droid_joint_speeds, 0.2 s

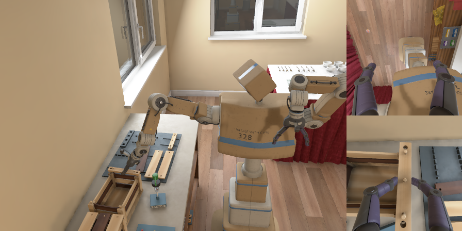R joints -29 127 -30 101 -40 -10 -61, 214 -743 158, -6 -58 -81, -100 9 1, 23, tips 0 -20 145, 0 20 146. L joints 152 17 -94 108 -84 60 -87, 251 132 439, 0 0 -100, 0 -100 0, 126, tips 0 75 146, 0 -74 147. Torso joints 531. Base. Camera 1436 -178 1271, -85 -17 -50, -17 98 -6

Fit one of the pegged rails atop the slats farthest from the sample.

[-0.02, -0.01, 0.01, -0.02, 0.01, -0.01, -0.01, 0.94, 0.000, 0.000, 0.000, 0.000, 0.000, 0.000, 0.00, 0.00, 0.00, 0.00, 0.00, 0.00, 0.00, 0.00, 0.000, 0.000, 0.000, 0.000, 0.000, 0.000, 0.000, 0.000, 0.000, 0.00]
